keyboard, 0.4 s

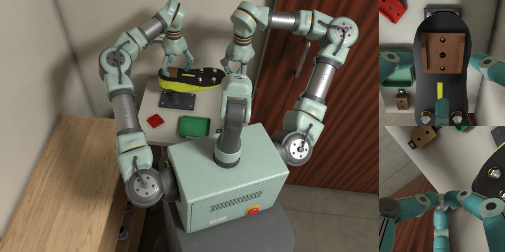R 179 823 864, 0 100 0, -31 0 95, 10, tips 0 -13 145, 11 5 145, -12 6 144. L -44 870 951, 0 100 0, -40 0 92, 72, tips 0 44 146, 38 -22 147, -38 -21 147. Base. Camera 1069, 1 79 61, 100 -1 0

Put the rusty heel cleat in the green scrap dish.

R> x10 thumb 0 1 0 L> d1 f10
